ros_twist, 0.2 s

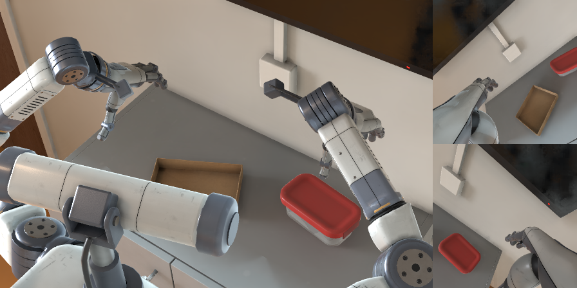R 527 -68 324, 0 0 -100, 100 0 0, 96, tips 15 -12 123, 21 106 124, 4 106 125, -13 107 122, -28 104 102. L 393 297 326, 0 0 -100, -100 0 0, 96, tips 15 36 107, 21 -129 107, 4 -130 108, -13 -129 106, -30 -123 86. Camera -264 -451 1247, 53 45 -72, 60 -80 -6

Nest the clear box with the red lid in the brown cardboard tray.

right_twist: {linear: {x: -0.011, y: -0.046, z: 0.000}, angular: {x: 0.00, y: 0.00, z: 0.00}}
right_gripper: {position: 0.096}
right_thumb: {thumb_x: 0.000, thumb_y: 0.000, thumb_z: 0.000}
right_index: {index_x: 0.000, index_y: 0.000, index_z: 0.000}
right_middle: {middle_x: 0.000, middle_y: 0.000, middle_z: 0.000}
right_ring: {ring_x: 0.000, ring_y: 0.000, ring_z: 0.000}
right_little: {little_x: 0.000, little_y: 0.000, little_z: 0.000}
left_twist: {linear: {x: 0.029, y: -0.045, z: -0.017}, angular: {x: 0.00, y: 0.00, z: -0.02}}
left_gripper: {position: 0.096}
left_thumb: {thumb_x: 0.001, thumb_y: -0.046, thumb_z: 0.037}
left_index: {index_x: 0.000, index_y: 0.033, index_z: 0.026}
left_middle: {middle_x: 0.000, middle_y: 0.032, middle_z: 0.027}
left_ring: {ring_x: 0.000, ring_y: 0.029, ring_z: 0.023}
left_little: {little_x: 0.009, little_y: 0.024, little_z: 0.025}
